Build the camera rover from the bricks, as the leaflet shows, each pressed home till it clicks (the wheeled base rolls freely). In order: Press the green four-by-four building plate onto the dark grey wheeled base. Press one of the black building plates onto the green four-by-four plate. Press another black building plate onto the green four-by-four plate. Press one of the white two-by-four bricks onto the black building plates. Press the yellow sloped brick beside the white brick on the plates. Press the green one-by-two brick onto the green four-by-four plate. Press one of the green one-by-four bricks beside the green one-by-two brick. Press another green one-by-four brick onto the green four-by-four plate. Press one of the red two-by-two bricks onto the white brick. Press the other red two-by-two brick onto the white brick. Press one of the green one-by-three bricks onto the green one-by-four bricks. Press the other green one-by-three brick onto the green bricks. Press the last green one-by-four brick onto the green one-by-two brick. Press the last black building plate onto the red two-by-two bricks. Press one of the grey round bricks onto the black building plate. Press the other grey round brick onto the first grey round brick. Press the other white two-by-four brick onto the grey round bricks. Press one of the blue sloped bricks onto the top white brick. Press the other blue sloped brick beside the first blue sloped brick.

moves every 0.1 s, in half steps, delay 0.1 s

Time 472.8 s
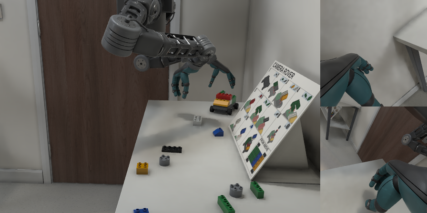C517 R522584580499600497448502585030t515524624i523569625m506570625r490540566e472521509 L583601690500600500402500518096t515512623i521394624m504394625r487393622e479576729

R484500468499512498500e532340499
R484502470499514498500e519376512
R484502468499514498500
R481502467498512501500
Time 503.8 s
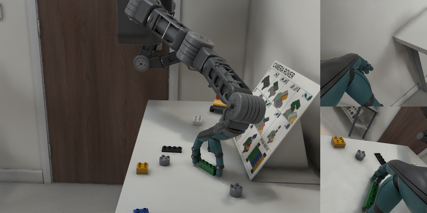C517 R536607467500600500446500584079t514500624i524593626m507594626r490540565e530534529 L583601690500600500402500518096t515512623i521394624m504394625r487393622e479576729

R500488500
R502474499
R502456499500496500500
R502454499500486500500e536480523
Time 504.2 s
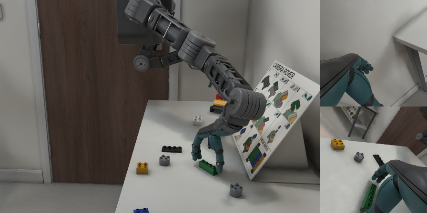C517 R536603467500600500446500584079t514500624i524593626m507594626r490540565e531533530 L583601690500600500402500518096t515512623i521394624m504394625r487393622e479576729

R501466502500472500500e542478527
R501480502501464502500e535486532
R499488503501460502500
R499494503501460502500
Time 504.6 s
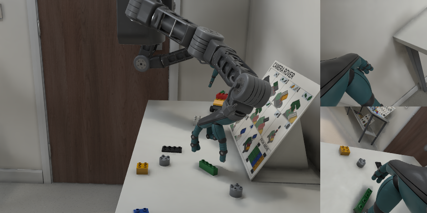C517 R536597467500600500430500572079t514500624i524593626m507594626r490540565e539530535 L583601690500600500402500518096t515512623i521394624m504394625r487393622e479576729

R499494503500460500500
R499496503500460500500
R499498503500460500500
R499498503501460502500
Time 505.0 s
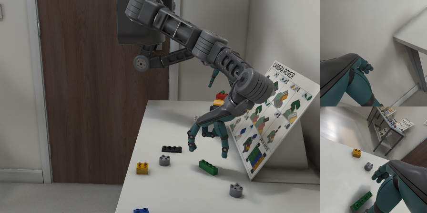C517 R535595468500600500412500548079t514500624i524593626m507594626r490540565e544533544 L583601690500600500402500518096t515512623i521394624m504394625r487393622e479576729

R499498503501460502500e518514542
R501498502500460500500
R501500502500462500500
R499500503500462500500
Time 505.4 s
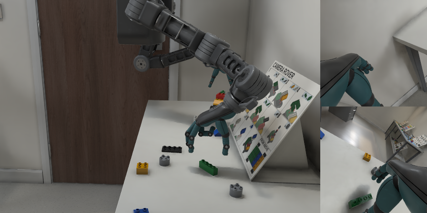C517 R535595468500600500402500521079t514500624i524593626m507594626r490540565e548536552 L583601690500600500402500518096t515512623i521394624m504394625r487393622e479576729

R499500503500460500500
R499500503500460500500
R499500503500460500500
R501500502500460500500
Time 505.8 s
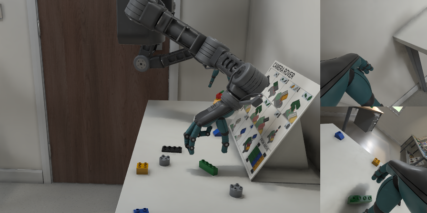C517 R535595469500600500400500492079t514500624i524593626m507594626r490540565e549540561 L583601690500600500402500518096t515512623i521394624m504394625r487393622e479576729

R501500502500460500500e496528540
R499502503500462500500e484542538
R497500503500462500500e473552536
R499500503500464500500e468552529
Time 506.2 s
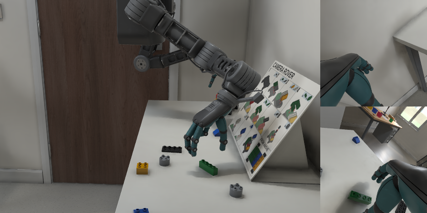C517 R535595469500600500407500464079t514500624i524593626m507594626r490540565e549546569 L583601690500600500402500518096t515512623i521394624m504394625r487393622e479576729

R499502503500472500500e469544520
R501502502500484500500
R500500500500492500500e489514504
hold
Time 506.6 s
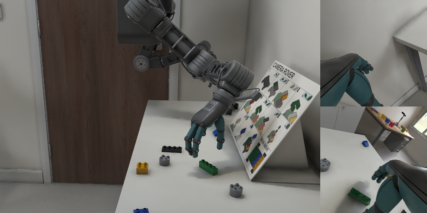C517 R534595469500600500414500448079t514500624i524593626m507594626r490540565e543555573 L583601690500600500402500518096t515512623i521394624m504394625r487393622e479576729

hold
hold
Re488512496
Re464534490
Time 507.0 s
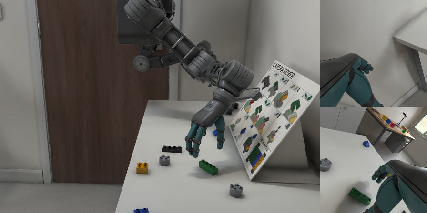C517 R534595469500600500415500448079t514500624i524593626m507594626r490540565e542556574 L583601690500600500402500518096t515512623i521394624m504394625r487393622e479576729

R498500501e444548483
R496502501e438548476
Re434544473
R500502500e432538468
